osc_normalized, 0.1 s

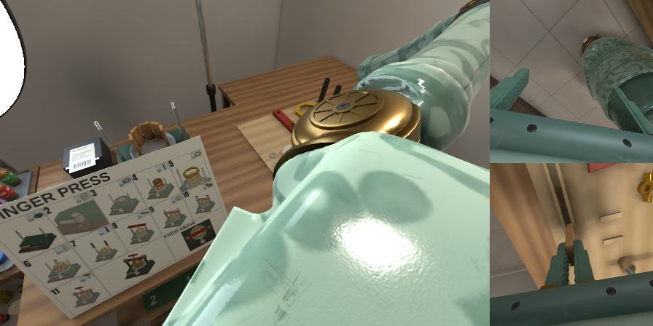R 11 -736 926, -1 -1 -100, 80 -59 0, 9. L 154 336 782, -1 0 -100, 0 -100 0, 110. Base. Head -63 51. Camera 87 -68 1408, 29 -56 -77, -89 -46 0

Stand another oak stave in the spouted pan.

[0.095, 0.074, 0.078, 0.001, -0.005, -0.045, 1.00, 0.000, 0.000, 0.000, 0.000, 0.000, 0.000, -1.00, 0.000, 0.000, 0.000, 0.000, 0.000]
